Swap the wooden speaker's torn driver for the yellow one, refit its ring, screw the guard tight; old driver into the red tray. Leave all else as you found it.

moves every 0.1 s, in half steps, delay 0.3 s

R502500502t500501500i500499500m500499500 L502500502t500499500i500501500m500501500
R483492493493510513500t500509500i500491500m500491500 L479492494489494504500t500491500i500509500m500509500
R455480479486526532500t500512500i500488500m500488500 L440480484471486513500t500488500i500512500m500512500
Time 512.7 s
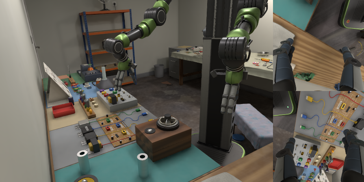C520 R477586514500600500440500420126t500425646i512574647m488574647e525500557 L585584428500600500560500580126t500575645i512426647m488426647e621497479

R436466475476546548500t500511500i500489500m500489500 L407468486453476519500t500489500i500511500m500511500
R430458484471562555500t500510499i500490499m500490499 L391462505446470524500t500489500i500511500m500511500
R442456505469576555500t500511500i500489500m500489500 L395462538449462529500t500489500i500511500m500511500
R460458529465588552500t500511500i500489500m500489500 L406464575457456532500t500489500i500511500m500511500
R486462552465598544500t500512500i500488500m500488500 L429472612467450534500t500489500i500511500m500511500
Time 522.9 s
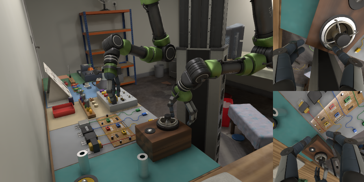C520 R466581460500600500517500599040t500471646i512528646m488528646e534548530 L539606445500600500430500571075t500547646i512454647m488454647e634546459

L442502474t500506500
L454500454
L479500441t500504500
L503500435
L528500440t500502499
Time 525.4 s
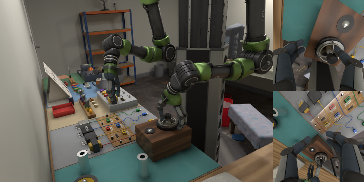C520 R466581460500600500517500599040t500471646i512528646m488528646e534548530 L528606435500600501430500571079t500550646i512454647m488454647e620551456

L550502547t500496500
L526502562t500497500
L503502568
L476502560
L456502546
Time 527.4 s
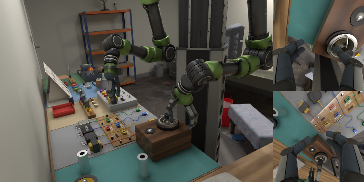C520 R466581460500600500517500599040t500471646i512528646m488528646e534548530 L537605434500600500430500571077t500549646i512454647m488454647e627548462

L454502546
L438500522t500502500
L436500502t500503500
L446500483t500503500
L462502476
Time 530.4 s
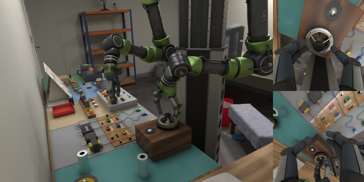C520 R466581460500600500517500599040t500471646i512528646m488528646e534548530 L525602448504600496430505571059t500539646i512463647m488463647e621551451

Lt500487500i500512500m500512500
Lt500495498i500503499m500503499
Lt500494497i500504498m500504498
Lt500494497i500503498m500504498
Lt500491498i500508498m500508498
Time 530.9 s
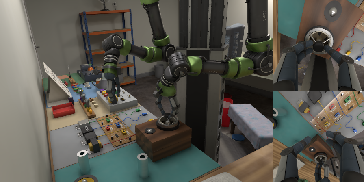C520 R466581460500600500517500599040t500471646i512528646m488528646e534548530 L525602448504600496430505571026t500522646i512479647m488479647e621551451

Lt500491498i500509498m500509498
Lt500491498m500509498
Lt500490497i500510498m500509498
hold
hold
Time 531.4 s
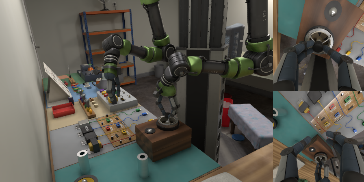C520 R466581460500600500517500599040t500471646i512528646m488528646e534548530 L525601448504600496430505571022t500520645i512480646m488480646e621551451

L502488500t500488496i500511496m500510497
L504472499t500486495i500512496m500511497
L508450489500496502500t500488496i500510496m500510497
L515438474500490502500t500490497i500508497m500508498
L531448445500478500500i500509497m500509497
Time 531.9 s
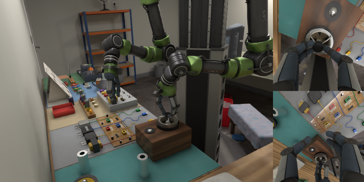C520 R466581460500600500517500599040t500471646i512528646m488528646e534548530 L525601448504600496430506571021t500520645i512482647m488481647e621551451

L545470417500466500500t500488496i500510497m500510497
L555490395500458500500t500487495i500511496m500511496
L561500386498456500500t500486495i500512496m500512496
L562508382498454500500
L559520387498456500500
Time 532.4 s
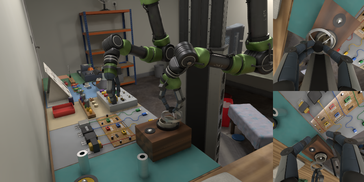C520 R466581460500600500517500599040t500471646i512528646m488528646e534548530 L530591438504600497421505561021t500519645i512481647m488481647e623550454

L549552408498464500500
L536584434498474500500
L521612463
L511626484
L505630497
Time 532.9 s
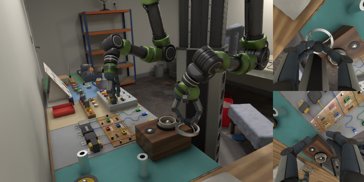C520 R466581460500600500517500599040t500471646i512528646m488528646e534548530 L540593418504600499407505537020t500519645i512482647m488481647e622549464

L502626500
L502604500
L504578501
L504552501
L504534501
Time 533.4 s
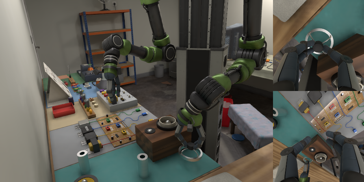C520 R466581460500600500517500599040t500471646i512528646m488528646e534548530 L542621413505600498405505532020t500519645i512482647m488481647e620549465

L502520500
hold
hold
L504506501500500500500
hold
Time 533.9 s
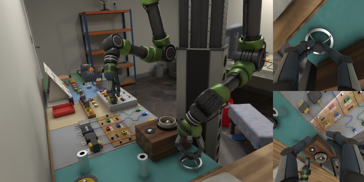C520 R466581460500600500517500599040t500471646i512528646m488528646e534548530 L542629413505600498405505531021t500520645i512482647m488481646e619550464

hold
L504504501t500493498i500506498m500505499
L504502501t500499500i500500501m500500501
Lt500501500i500498500m500498500
Lt500502500i500497500m500497500
Lt500503499i500496499m500495500
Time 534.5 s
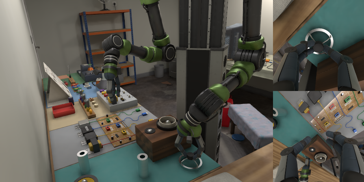C520 R466581460500600500517500599040t500471646i512528646m488528646e534548530 L542630413506600498405506531021t500520645i512482647m488482646e619550464

L504498501t500508499i500491499m500491500
L502486500t500515500i500484500m500480500
L502466500t500522500i500477500m500476500
L502434500t500526500i500474500m500474500
L502404500t500523500i500476500m500478500
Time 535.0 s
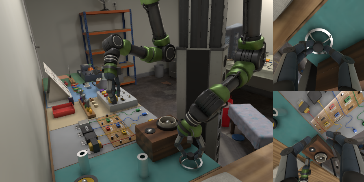C520 R466581460500600500517500599040t500471646i512528646m488528646e534548530 L542630413505600498405506531027t500524645i512479646m488479646e619550464

L502382502
L501378506500502500500
L491396523500508500500m500497500
L480424547502518500500
L466458577502530502500
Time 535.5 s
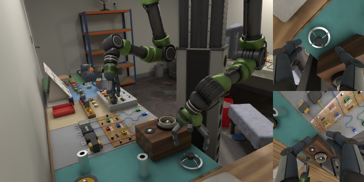C520 R466581460500600500517500599040t500471646i512528646m488528646e534548530 L542615413505600498405505531094t500556646i512445647m488445647e621549466

L454482601504540503500
L447496616503544505500
L444500619503546505500
L447504614503544505500
L453510603504540503500
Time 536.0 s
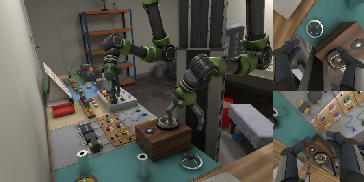C520 R466581460500600500517500599040t500471646i512528646m488528646e534548530 L537600424504600498411505545099t500559646i512443647m488442647e625549463

L467520573504528503500
L481528545504516503500
L492526519
hold
hold
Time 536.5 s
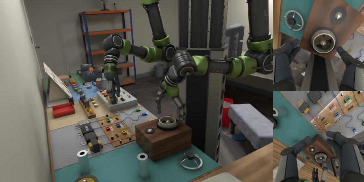C520 R466581460500600500517500599040t500471646i512528646m488528646e534548530 L527601446502600498428503569099t500559646i512443647m488442647e624550453

hold
L502502500500500500500
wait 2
L502510500t500496500i500504500m500504500
L500520500i500505500m500505500
L500528500t500496500
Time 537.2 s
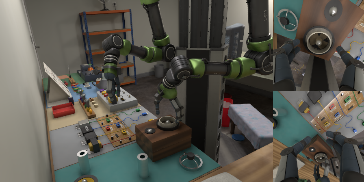C520 R466581460500600500517500599040t500471646i512528646m488528646e534548530 L525604448501600499430501571099t500559646i512443647m488442647e623551452

L500530500t500495500i500505500m500505500
L502522500i500505500m500505500
Lt500495500i500505500m500505500
Lt500495500i500505500m500505500
Lt500495500i500505500m500505500
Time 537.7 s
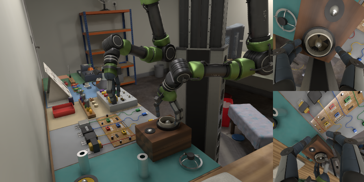C520 R466581460500600500517500599040t500471646i512528646m488528646e534548530 L525607448501600499430501571090t500554646i512447647m488447647e623551452

Lt500495500i500505500m500505500
Lt500495500i500505500m500505500
Lt500495500i500505500m500505500
Lt500495500i500505500m500505500
Lt500499500i500501500m500501500
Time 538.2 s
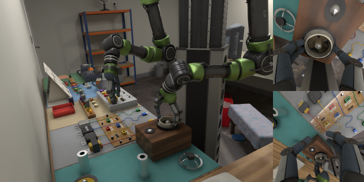C520 R466581460500600500517500599040t500471646i512528646m488528646e534548530 L525609448501600499430501571076t500548646i512454647m488454647e623551452

Lt500494500i500504500m500504500
Lt500488499i500508500m500508500
Lt500484498i500512499m500512499
hold
Lt500485498i500513499m500513499
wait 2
R517506497500492500500 L502484500
R534510494500482500500 L502464498
R557516491502468500500 L509432487500496500500
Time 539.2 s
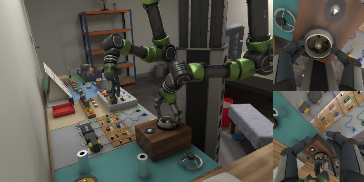C520 R466581460500600500517500599040t500471646i512528646m488528646e534548530 L525609448501600499430501571067t500542645i512458647m488458647e623551452

R574520488502458500500 L518412471500488500500
R584522486502452500500 L534422440500474500500
R589524485500450500500 L550448410500462500500
R589524485500448500500 L561476388500454500500
R587526485500448500500 L565490378500452500500
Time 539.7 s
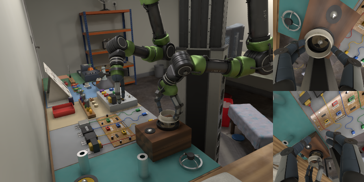C520 R474583458500600501499499600040t500471646i512528646m488528646e534547534 L526597445501600499427501568067t500542645i512458647m488458647e623550452

R587526485502448498500 L568500375500450500500
R587524485502450498500 L568502375498450500500
R589524485502450500500 L566504374498450500500
R589524485500450500500 L564504382498452500500
R589526485500450500500 L554504403498460500500
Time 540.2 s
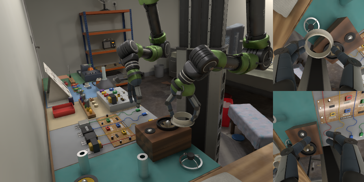C520 R492588454499600502463498593040t500471646i512528646m488528646e530545544 L538592422500600501409500541067t500542645i512458647m488458647e624549463

R587524485500450500500 L541504429498470500500
R587524485502448500500 L523502458
R587526485502448500500 L512502480
R584538486502450500500
R578550487500456500500
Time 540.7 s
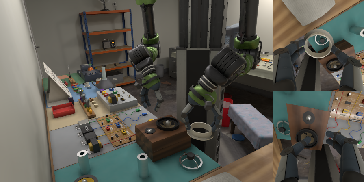C520 R510593451497600502432496573040t500471646i512528646m488528646e518545547 L548592401500600501401500513067t500542645i512458647m488458647e616550469

R557558491500468498500
R534556494
R515540499
R506522499500498500500
R504508501
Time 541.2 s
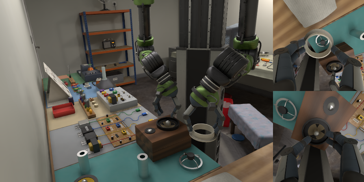C520 R524602448496600502413495549040t500471646i512528646m488528646e508548542 L549592400500600500401500512067t500542645i512458647m488458647e615550468

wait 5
R504500501
R506500501
hold
hold
hold
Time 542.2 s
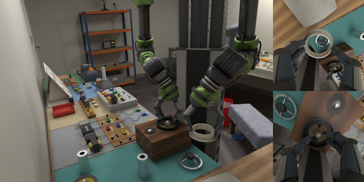C520 R525606448496600502412496547040t500471646i512528646m488528646e508548541 L549592400500600500401500512067t500542645i512458647m488458647e615550468

R502514500t500505500i500496500m500496500
R502528500i500495500m500495500
R504540501t500506500
R504542501t500506500i500495500m500495500
R504530501t500506500i500495500m500495500
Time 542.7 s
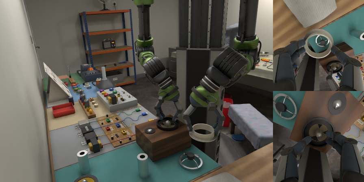C520 R526606448496600502412496547037t500473646i512527646m488527646e508548541 L549592400500600500401500512067t500542645i512458647m488458647e615550468

Rt500506500i500495500m500495500
Rt500506500i500495500m500495500
Rt500506500i500495500m500495500
Rt500506500i500495500m500495500
Rt500500499i500495500m500495500
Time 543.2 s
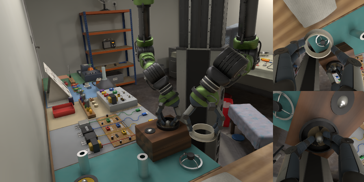C520 R526613448496600502412495547021t500482646i512519646m488519646e508548541 L549592400500600500401500512067t500542645i512458647m488458647e615550468

Rt500505498i500497499m500497499
Rt500512494i500492496m500492496
Rt500520491i500488494m500488494
Rt500520490i500487494m500487494
Rt500519491i500487495m500487495
Rt500518492
hold
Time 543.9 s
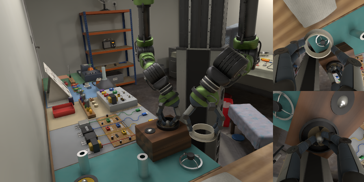C520 R526613448496600502412496547012t500486645i512515646m488515646e508548541 L549593400500600500401500512067t500542645i512458647m488458647e615550468

hold
R502484500
R502464500
R502428500
R498400502500502500500
R479384502500510500500
R453392501500520500500
R420426503500532500500
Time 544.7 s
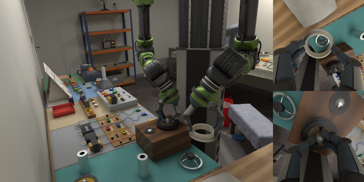C520 R526609448496600502412496547012t500487645i512515646m488515646e508548541 L549592400500600500401500512067t500542645i512458647m488458647e615550468

R398460502500540500500
R383486503498546500500
R377496502498550500500
R377500504498550500500
R376500506500550500500
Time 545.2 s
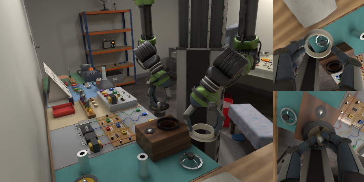C520 R517589448497600502418497557011t500487644i512515646m488516646e514548542 L549592400500600500401500512067t500542645i512458647m488458647e615550468

R377500512500548500500
R376500518498550502500
R379502525498550502500
R380502531500550502500
R382502538500550502500
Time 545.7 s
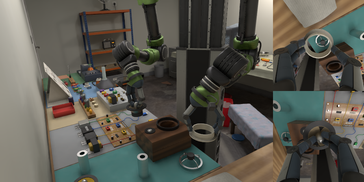C520 R489588449500600502446499584011t500487644i512515646m488516646e525549535 L549592400500600500401500512067t500542645i512458647m488458647e615550468

R383500546500550502500
R383500554500550502500
R386500561502550502500t500516493i500486494m500485494
R386500569502548502500
R389502578502548502500
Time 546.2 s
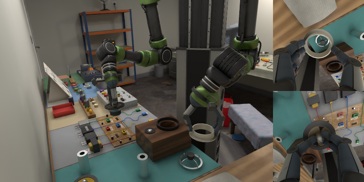C520 R463588456501600500479500598011t500487644i512515646m488516646e528550524 L549592400500600500401500512067t500542645i512458647m488458647e615550468

R391500587502548502500
R396500594502548500500
R401500599502546500500
R403500601502546500500
R404500603504546501500
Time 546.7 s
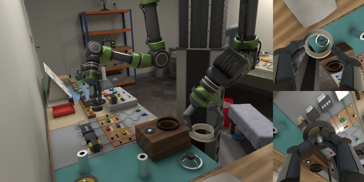C520 R440588471501600500513500599011t500487645i512515646m488515646e523552514 L549592400500600500401500512067t500542645i512458647m488458647e615550468

R404500603504546501500
R404498603504544501500
R405498601502544500500
R406498602502544500500
R406498602502544500500
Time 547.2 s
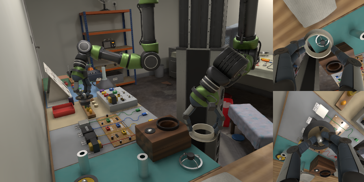C520 R420588492502600501545498589011t500487645i512515646m488515646e511553510 L549592400500600500401500512067t500542645i512458647m488458647e615550468

R406498604502544502500
R406498604504544501500
R406498604504544501500
R406498602502544500500
R406498602502546500500
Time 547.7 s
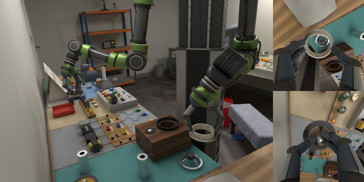C520 R400589513503600501571497571011t500487645i512515646m488515646e495552513 L549592400500600500401500512067t500542645i512458647m488458647e615550468

R406498602502546500500
R406498602502544500500
R409504598502542500500
R422528584502536500500
R440558566502528502500
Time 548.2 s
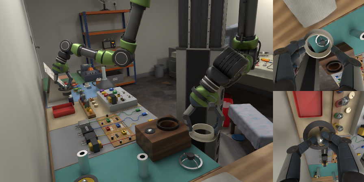C520 R380589535504600501589496544011t500487645i512515646m488515646e477547520 L549592400500600500401500512067t500542645i512458647m488458647e615550469

R466590538502518502500
R486608518
R499600504
R504578499
R505542497
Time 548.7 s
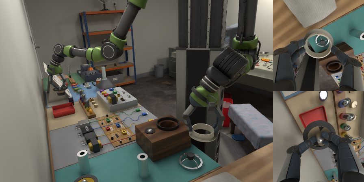C520 R365597552505600500598495521011t500487645i512515646m488515646e462538527 L549592400500600500401500512067t500542645i512458647m488458647e615550469

R505518497
hold
hold
hold
hold
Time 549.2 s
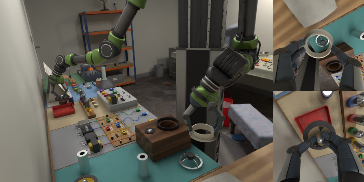C520 R364611553504600501598496520011t500487645i512515646m488515646e460537528 L549592400500600500401500512067t500542645i512458647m488458647e615550469

hold
hold
hold
R502496500
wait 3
R498508502
R493520505
R489544506t500515494m500485493
R491564506
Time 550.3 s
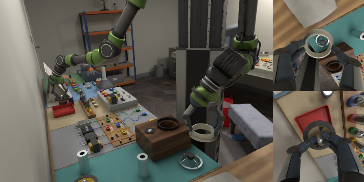C520 R364612552504600501598496520011t500487645i512515646m488515646e460537528 L549592400500600500401500512067t500542645i512458647m488458647e615550469

R495566503
R500556502
R504538501
R506524501
R506512499
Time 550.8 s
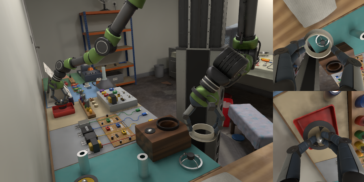C520 R361621553504600501598496520012t500486645i512515646m488515646e453531530 L549592400500600500401500512067t500542645i512458647m488458647e615550469

R506502499
hold
hold
R506500499t500512495i500490496m500489496
R506498499t500504499i500497499m500496499
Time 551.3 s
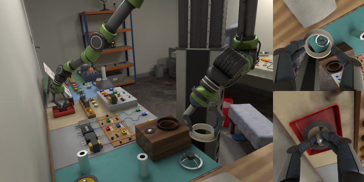C520 R361627553504600501598496520012t500486645i512515646m488515645e447525532 L549592400500600500401500512067t500542645i512458647m488458647e615550469

R508496500t500499500i500501500m500501500
R509494498t500498500i500502500m500502500
R509492498t500497500i500503500m500503500
R506488499t500496500i500504500m500504500
R504474499t500486499i500513500m500512500
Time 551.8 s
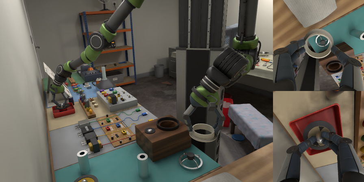C520 R361627553504600501598496520014t500485645i512516646m488516646e446525532 L549593400500600500401500512067t500542645i512458647m488458647e615550469

R506454499t500487500i500511501m500509501
R506422499t500491500i500507500m500507500
R506392499i500502500m500503500
R507376493500498500500
R514380482500496500500
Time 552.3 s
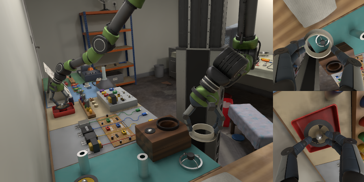C520 R361623553504600501598496520038t500472645i512527646m488526646e451530531 L549592400500600500401500512067t500542645i512458647m488458647e615550469

R528412452500488498500
R542448421500482498500
R556480391498474498500
R563494378498472500500
R566498372498470500500
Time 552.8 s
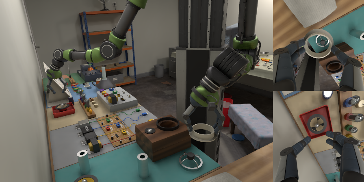C520 R364600549504600502597496524040t500471645i512528646m488528646e461538527 L549592400500600500401500512067t500542645i512458647m488458647e615550469

R568500373500470500500
R568500373500468500500
R568502373498468500500
R566500372498470500500
R566500372498470500500
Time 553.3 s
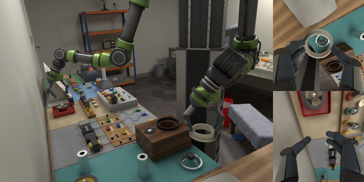C520 R374599526504600502591496541040t500471645i512528646m488528646e474546517 L549592400500600500401500512067t500542645i512458647m488458647e615550468

R566500372500470500500
R566500372498470500500
R568502373498470500500
R568500371498470500500
R566500370498470500500
